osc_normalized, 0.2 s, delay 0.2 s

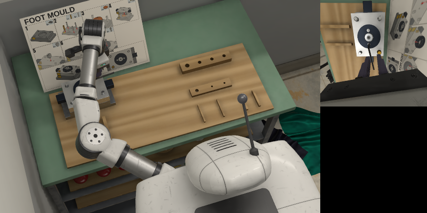R 802 191 161, -1 7 -100, 97 24 1, 20. Base. Camera -196 278 1684, 46 -15 -88, -30 -95 1

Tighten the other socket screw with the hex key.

[-0.003, -0.001, 0.001, 0.003, -0.002, -0.001, 0.64, 0.000, 0.000, 0.000]
